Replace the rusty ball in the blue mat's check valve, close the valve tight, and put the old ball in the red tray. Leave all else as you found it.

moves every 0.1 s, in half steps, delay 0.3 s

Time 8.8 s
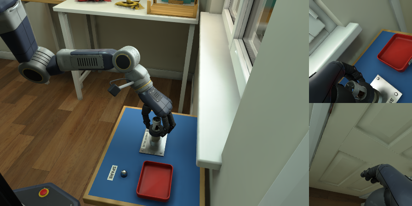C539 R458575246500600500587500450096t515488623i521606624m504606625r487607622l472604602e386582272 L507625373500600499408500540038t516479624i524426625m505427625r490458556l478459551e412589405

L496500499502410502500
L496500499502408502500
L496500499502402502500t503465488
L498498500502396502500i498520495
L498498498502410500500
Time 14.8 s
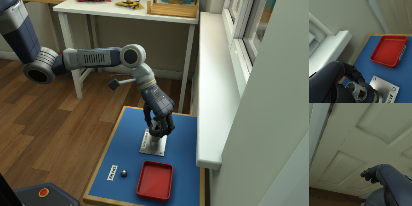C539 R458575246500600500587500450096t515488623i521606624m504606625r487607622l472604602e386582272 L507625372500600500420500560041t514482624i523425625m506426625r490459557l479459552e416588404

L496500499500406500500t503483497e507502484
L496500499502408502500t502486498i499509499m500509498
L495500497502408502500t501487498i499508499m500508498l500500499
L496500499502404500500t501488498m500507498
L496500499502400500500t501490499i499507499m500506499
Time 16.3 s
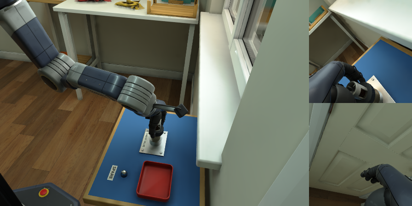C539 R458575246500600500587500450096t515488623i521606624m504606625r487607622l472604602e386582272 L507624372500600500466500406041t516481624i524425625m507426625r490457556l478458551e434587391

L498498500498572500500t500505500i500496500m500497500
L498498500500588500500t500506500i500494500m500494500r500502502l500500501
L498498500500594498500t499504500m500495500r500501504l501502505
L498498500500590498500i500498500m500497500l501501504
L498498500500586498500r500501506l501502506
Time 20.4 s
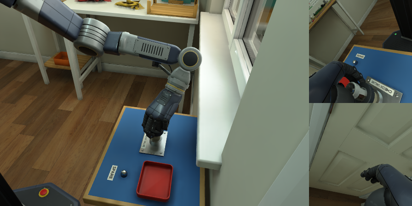C539 R458575246500600500587500450096t515488623i521606624m504606625r487607622l472604602e386582272 L507624372500600500561500579039t514481624i524427626m506427625r490460561l479460555e454568411

L496498499500400500500t503494499i499503499m500503499
L496498499502402500500t503494499r499499499e411546452
L496498499502402500500t503493499m500504499r499498499
L496498499500402500500t503489498i499507499m500507498
L496500499500402500500t503484497i499510498m500509497l500499500
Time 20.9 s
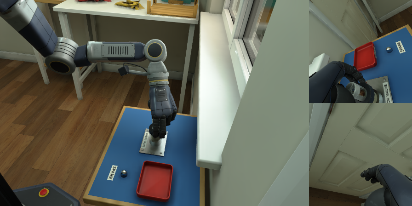C539 R458575246500600500587500450096t515488623i521606624m504606625r487607622l472604602e386582272 L507624372500600499471501596041t514482624i524427625m506426625r490459558l479459552e428584409

L496500499502402500500t503482497m500510497
L496498499502408500500i499511498m500511497r500500499l500499499
L496498499502414502500t503483497
L496500499502414502500t502485497i498510498m500510497
L496500499502414500500t502487498m500509498r500499499e528498509
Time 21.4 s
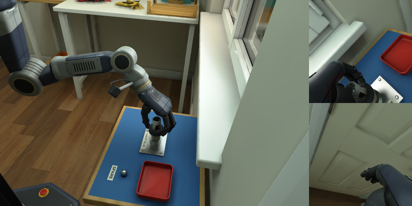C539 R458575246500600500587500450096t515488623i521606624m504606625r487607622l472604602e386582272 L507624372500600499406500533040t515481624i524426625m506426625r490457557l478458552e409592390

L496500499502412502500t502488498i498509499
L496500499502406502500t501488498m500508498
L496500499502402502500
L496500499502402502500t500489498i499509498
L496498499502424502500t500490498i499508498m500507498
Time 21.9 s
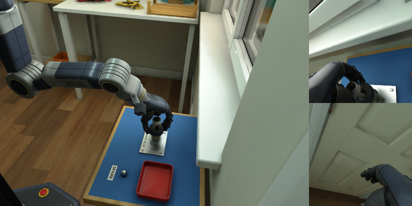C539 R458575246500600500587500450096t515488623i521606624m504606625r487607622l472604602e386582272 L507624372500600499412499452040t516481624i524426625m506426625r490457556l478458551e413591390

L496498499500464502500t500491499i499507499
hold
L496498499500500500500t500488498i499508498
Li499509498
hold
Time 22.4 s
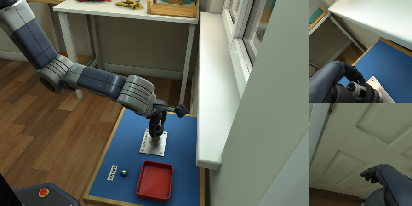C539 R459576246500600500587500450096t515488623i521606624m504606625r487607622l472604602e386582272 L507624372500600500466500406040t516481624i524426625m506426625r490457556l478458551e433587389

L496498499500504500500t500494499i499504499m500504499
L496498499500508500500t500501500i500500501m500501500
L496498499500522500500t500502500i500498500m500498500
L498498498500546500500t500503500i500498500m500497500
L498500500498570500500t500504500i500497500m500496500
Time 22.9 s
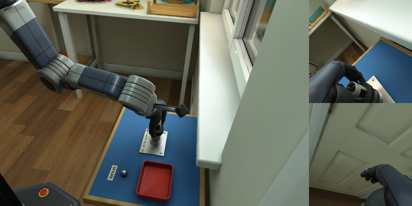C539 R458575246500600500587500450096t515488623i521606624m504606625r487607622l472604602e386582272 L507624372500600501466500406040t516481624i524426625m506426625r490457556l478458551e433587389

L498500500498586500500t499505500i500494500m500494500r500501502l500501501
L498498500500594498500i499494500r500504504l501503503
L500496500499594496500i499497500m500497500r500501505l500501504
L500496500499592496500r500501503l501502504
L500498502502588498500i500501500r500499505l501501506
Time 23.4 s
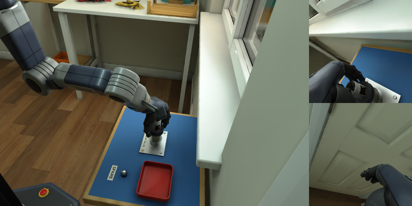C539 R458575246500600500587500450096t515488623i521606624m504606625r487607622l472604602e386582272 L507624372498600500425499434050t516486624i524421626m506421625r490457556l478458551e419590391

L500498502500586498500
L498498502498592498500
L498498502500598498500r500500502e538494542
L498498502500598498500
L498498502500598500500r500501501
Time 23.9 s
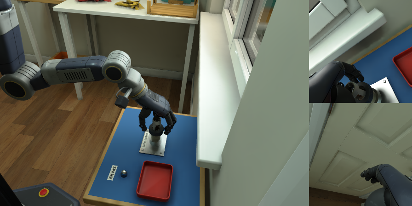C539 R458575246500600500587500450096t515488623i521606624m504606625r487607622l472604602e386582272 L507624372499600500401499514055t515488624i523418626m506418625r490459563l479461558e407592387

L498498500498600500500r500501501
L498498500498600500500
L498498502500600500500
L498498500500600500500
L498498500500598502500
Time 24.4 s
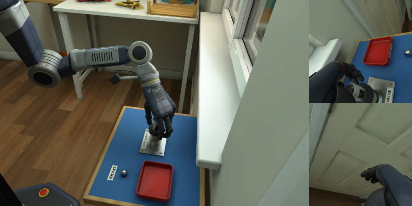C539 R458575246500600500587500450096t515488623i521606624m504606625r487607622l472604602e386582272 L507624372500600500453500588055t515488624i523418626m506418625r490459566l479461559e423588402

L498498500500598502500
L498496500500598500500e592436491
L498496500500598500500
L498498500500598500500
L498498498498592500500
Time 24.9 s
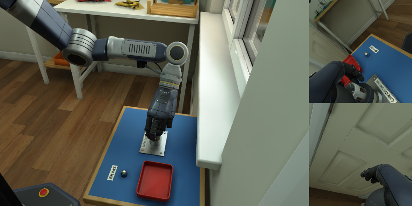C539 R458575246500600500587500450096t515488623i521606624m504606625r487607622l472604602e386582272 L507624372500600500544500590055t515488624i523418626m506418625r490460566l479461559e449573409

L498496498500556500500
L498496500500518500500
hold
hold
L496500499t500496500i500504500m500504500
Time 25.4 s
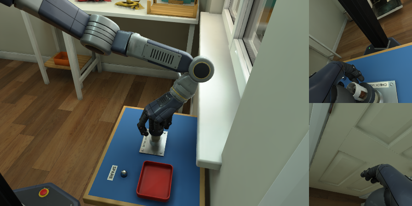C539 R458575246500600500587500450096t515488623i521606624m504606625r487607622l472604602e386582272 L507624372499600500595501530055t515488624i523418626m506418625r490460566l479461559e465561401

Lt500495500i500505500m500505500
L496500499i500505500m500505500
L496500499500498498500t500496500i500505500m500505500
L496498499500494500500i500502500m500502500
L496498501500488500500t501484497i499507498m500507498r500500498l500499499
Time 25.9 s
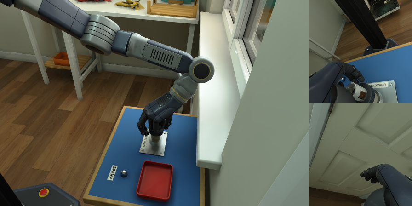C539 R458575246500600500587500450096t515488623i521606624m504606625r487607622l472604602e386582272 L507624372499600500596501529049t515485624i523421626m506421625r490460566l479461559e465561401

L498498500500468500500t502469492i499513497m500512496r500500497l500500497
L496498499500446500500t503462488i499517495m500515494r500500497l501500497
L496498499500424500500t503472493i499512498m500511497r500500497l501500497e454534535
L494498499500408500500t503474494i498513498m500512497r500500497l501499498
L494498499500400500500t504477495i498511498m500511498l500500498
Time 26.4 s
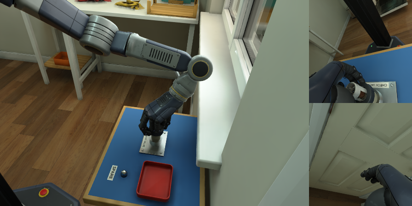C539 R458575246500600500587500450096t515488623i521606624m504606625r487607622l472604602e386582272 L507624372500600500591500541040t515482624i523427625m506426625r490460564l479461558e463563403

L496498499500400500500t505481496i499508498m500508498r500500497l500500498
L496498499500400500500t505486498i499506499m500506499l500500498
L496498499500400500500t505489499i499504500m500504499r500499497l500499498e403554484
L496498499500400500500t505491499i499503500m500503499l500499498
L496498499500400500500t504492499r500499498
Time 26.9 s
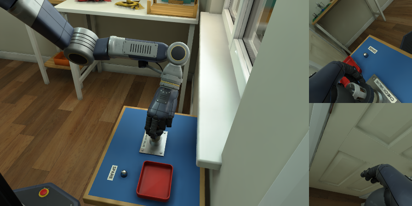C539 R458575246500600500587500450096t515488623i521606624m504606625r487607622l472604602e386582272 L507624372500600500530500595040t513482624i524428625m506426625r490460560l479461554e445576410

L496500499500400500500m500504499r500499499l500499499
L496500499500400500500t503490499i500505499m500506499
L496498499502400500500t503487498i499507498m500507498r499499499l500499499
L496498501502400500500t503486498m500508498r499499499
L496498501502406500500
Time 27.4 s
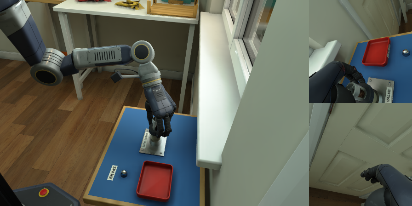C539 R458575246500600500587500450096t515488623i521606624m504606625r487607622l472604602e386582272 L507624372500600500441500580041t515482624i523426626m506425625r490459557l478459552e420589400

L496498501502410500500t503486498i499509499m500509498r500499499
L496500499500412498500t502486497
L496498499500414498500
L496500499500412500500t501488498
L496500499502404502500t501490498i499509498m500509498e583490531
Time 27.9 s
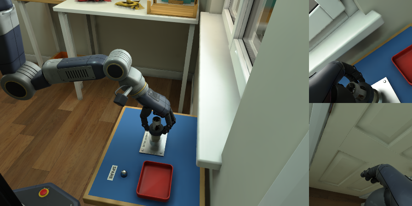C539 R458575246500600500587500450096t515488623i521606624m504606625r487607622l472604602e386582272 L507624372499600500400499503040t516480624i524425625m506425625r490458556l478458551e407592387

L496500501502400502500t500491498m500508498
L496500501500400502500i499507499
L496498499500420500500i498507499
L496498499500460500500t500487498i498508499m500508498
Lt500486498
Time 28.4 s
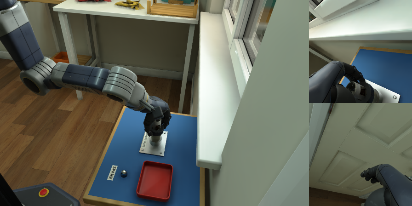C539 R458575246500600500587500450096t515488623i521606624m504606625r487607622l472604602e386582272 L507624372500600500434500425040t517481624i524426625m506425625r490457556l478458551e422590392

L494498499500500502500
hold
Lt499488498
Lt499493499i499505499m500504499
L496498499500506500500t500499500i500501500m500501500
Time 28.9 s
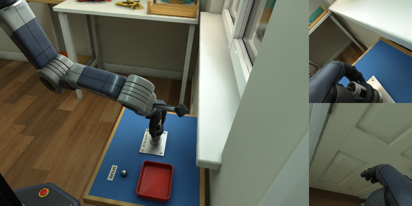C539 R458575246500600500587500450096t515488623i521606624m504606625r487607622l472604602e386582272 L507624372500600500466500406040t517481624i524426625m506426625r490457556l478458551e433587390

L496498499500520500500t500501500i500499500m500499500
L496500501500544500500t500503500i500497500m500498500
L498500500498568500500t499504500i500497500m500497500
L498498498498588500500t499506500i500494500m500494500r500501502l500501501e416518508
L498498500500598498500t498505500r500501504l500501504
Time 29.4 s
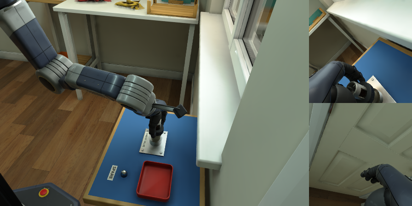C539 R458575246500600500587500450096t515488623i521606624m504606625r487607622l472604602e386582272 L507624372500600501460500408042t518481625i524424626m506424626r490457556l478458551e432587390

L498498500500596498500i500497500l501502506
L500496500500592498500m500499500r500501506l500500504
L500496502499588496500i500501500l500500502
L500496502499586496500t499500500r500500503l500500502
L500496502500590498500r500500502e517498523
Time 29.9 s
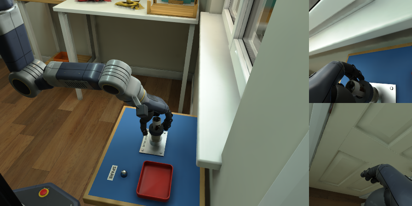C539 R458575246500600500587500450096t515488623i521606624m504606625r487607622l472604602e386582272 L506624372498600500407498465055t516488625i524417626m506418625r490458559l478460554e410592389

L500498502500598498500r500500502
L498500502498604498500l501500501
L498498502498608500500r500500502l501500501
L498498502500608500500r500501501e592462587
L498498500500608500500l500501501
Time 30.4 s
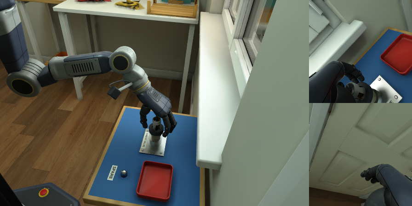C539 R458575246500600500587500450096t515488623i521606624m504606625r487607622l472604602e386582272 L507624372500600501413499549055t515488624i524418626m506418625r490459564l478460558e411591392

L496498503498608500500
L498496500498608502500e611432538
L498496500500608502500
L498498500500608500500
L498498500500608500500
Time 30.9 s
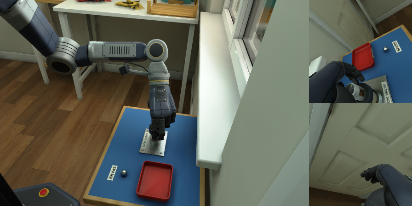C539 R458575246500600500587500450096t515488623i521606624m504606625r487607622l472604602e386582272 L507624372501600500497500600055t515488624i524418626m506418625r490460566l478461559e435581411

L498496500500606500500e584436458
L498496498500586500500
L498496500500544500500
hold
hold
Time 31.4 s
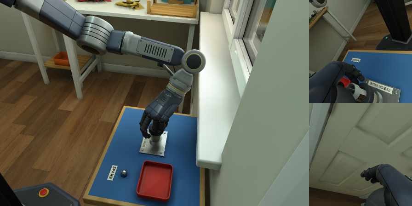C539 R458575246500600500587500450096t515488623i521606624m504606625r487607622l472604602e386582272 L507624372500600500584500554055t515488624i524418626m506418625r490460566l478461559e461563407

hold
Lt500495500i500505500m500505500
L500498498
L500498498500498498500i500505500m500505500
Lt500496500i500505500m500505500
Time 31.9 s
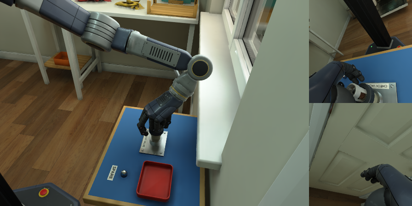C539 R458575246500600500587500450096t515488623i521606624m504606625r487607622l472604602e386582272 L507624373499600500593501537055t515488624i524418626m506418625r490460566l478461559e464560404

L496498501500496500500t500496500m500504500
L496498501500488500500t500496499i499503499m500502499
L496498501500468500500t501484497i499507498m500506498r500499498l501499498
L496498499500444500500t503472493i498513497m500512496r500500497
L496498499500418500500t503472493l501499497
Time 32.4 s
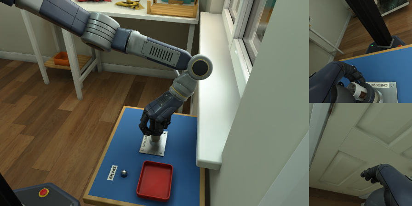C539 R458575246500600500587500450096t515488623i521606624m504606625r487607622l472604602e386582272 L507624372500600500592500539043t515483625i524425626m506425626r490460566l478461559e464560405

L496498499500402500500i499514497m500513496r500500497e425552536
L496498499500394500500t503476494i499512498m500511497r500500497l500500498
L496498499500392498500t504479495i499511498m500510497r500500497l500500498
L496498499500392498500t505483497i498508499m499508498r500500497l500500498
L496498499500392500500t505487498i498507499m499506499l500499498
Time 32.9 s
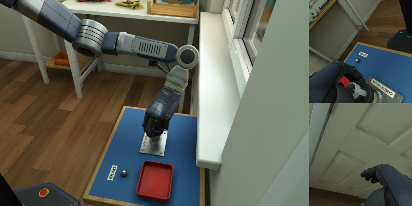C539 R458575246500600500587500450096t515488623i521606624m504606625r487607622l472604602e386582272 L507624372500600500554500584039t514481624i524427625m506426625r490460563l479460556e452569412

L498498498500392500500t505489498i499505499m500505499r500499497l500499498e403550449
L498498498500394500500t504491499m500504499l500499498
L496498499502394500500t503492499i499505499l500499498
L496498499502394500500t502491499i499506499m500505499r500499499
L496498499502400500500t502489499i499507499m500506499
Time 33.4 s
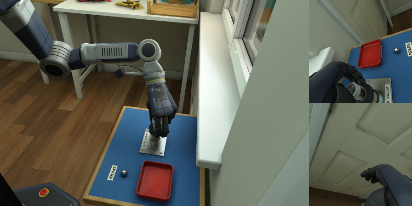C539 R458575246500600500587500450096t515488623i521606624m504606625r487607622l472604602e386582272 L507624372500600500455500589040t515481624i524427625m506426625r490460559l478459553e424586407

L496498499502406500500t502488498i499508499m500507498r499499499
L496498499502410500500t502488498r499499499
L496500499502414500500t502489498
L496500499502414500500t502490498r500499499e531500504
L496500499502408500500t502491499
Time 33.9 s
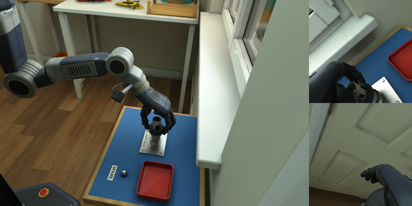C539 R458575246500600500587500450096t515488623i521606624m504606625r487607622l472604602e386582272 L507624372499600499401500514040t515481624i524426626m506425625r490458557l478458551e407592389

L498500498502404502500t501491499i499508499m500506499
L498500498502400502500
L498498498502400502500t499489498
L498498498500434500500
L498498498500476500500t499491499i499506499m500505499
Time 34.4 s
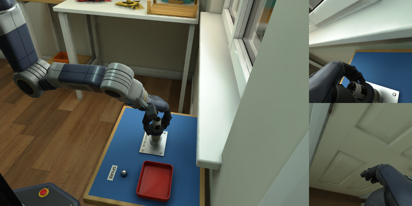C539 R458575246500600500587500450096t515488623i521606624m504606625r487607622l472604602e386582272 L507624373500600500425500434040t517481624i524426626m506426625r490457556l478458551e418591390

Lt500492499m500505499
Lm500504499
L496498499500500500500t500494499i499504499m500503499
L498498498500488500500t500498500i500502500m500501500
L498498498500476500500t500501500i500499500m500499500
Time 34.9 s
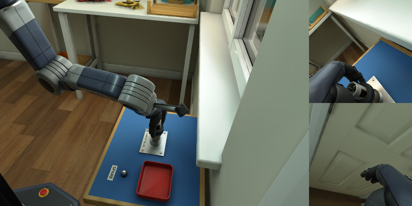C539 R458575246500600500587500450096t515488623i521606624m504606625r487607622l472604602e386582272 L507624372500600500466500406041t516481625i524426626m506426625r490457556l478458551e433587388

L496498499500470500500t500502500i500498500m500498500
L498496500500470500500t499503500i500497500m500497500
L498488500500482500500t499505500i500497500m500496500
L498478500t499505500i500494500m500495500r500502503l500500502
L500472502500514500500i500496500r500502506l500501504
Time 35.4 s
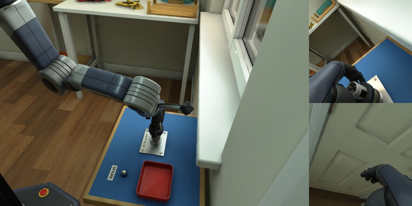C539 R458575246500600500587500450096t515488623i521606624m504606625r487607622l472604602e386582272 L507624372500600501481501402044t516483625i524424626m506424626r490457556l478458551e436586386

L500468502500530500500r500501505
L498472502500538500500r500500503l501502505
L498478500500538500500r500500502
L498486500500524500500r500500502
Lr500500502l500501502
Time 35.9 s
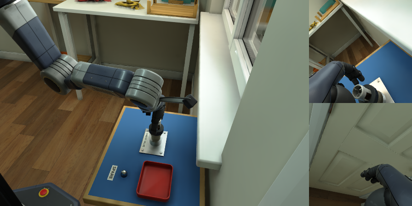C539 R458575246500600500587500450096t515488623i521606624m504606625r487607622l472604602e386582272 L507618372500600501478500402055t515488625i524418626m506419626r490459561l478459554e437585387

Lr500500502l500500502
Lr500500502
Lt500497500i499503500m500504500r500501502
Lt500488500i499512500m500512500
Lm500512500
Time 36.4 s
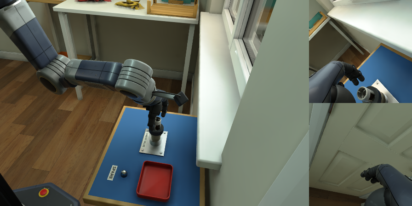C539 R458575246500600500587500450096t515488623i521606624m504606625r487607622l472604602e386582272 L507615372500600500461500408055t515488625i524418626m506418626r490459564l478461559e434587389

Lt500489500i500513500m501513500
Lt500489500i500512500m500512500
Lt500490500i500507500m500506500
Lt500499499i500503499m500502499
Lt501491497i499506498m500505497r500499499l501500499
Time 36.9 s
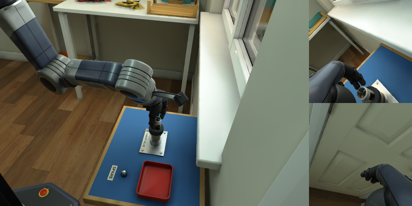C539 R458575246500600500587500450096t515488623i521606624m504606625r487607622l472604602e386582272 L507615372500600500461500408031t515477625i523430626m506431626r490460566l478461559e434587389

Lt502482493i499511496m500510495r500500497l501500497
Lt503475491i498513496m499512495
Lr500500497
L498494500500492500500i498514495m499512495r500500497l500500498
L498490500500486500500t502477492l501500498
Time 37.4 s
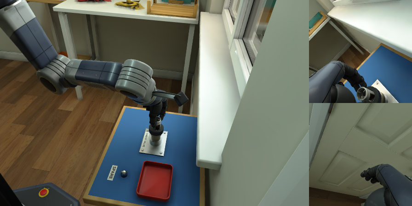C539 R458575246500600500587500450096t515488623i521606624m504606625r487607622l472604602e386582272 L507615372500600500461500408020t515472624i524437626m506437625r490460565l479460558e434587389

L498490500500482500500r500500497l501499498
L498492500500482500500r500500497l500499498
L498494500500482500500
L498494500500482500500m500511496r500499498l500500498
L500478500e502500465
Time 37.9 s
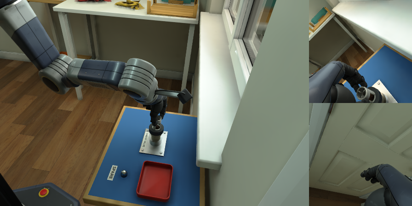C539 R458575246500600500587500450096t515488623i521606624m504606625r487607622l472604602e386582272 L507614372500600501469500405018t515471624i525437625m505438625r490460560l479460555e436586388

L498462500r500499498l500499498e487506441
L496456501500500500500e486502436
L497454505e491498441
L499464518500514500500m500511495r499498499e487502472
L503478538500530500500
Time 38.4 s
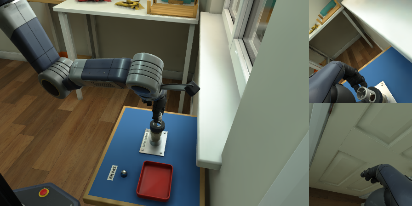C539 R458575246500600500587500450096t515488623i521606624m504606625r487607622l472604602e386582272 L508609372500600500480500402018t515471624i525437625m505438625r490459557l479459552e437585380

L505490560500536500500
L506498574500536500500
L506512576502536498500
L507528568502538498500
L505548548500538500500
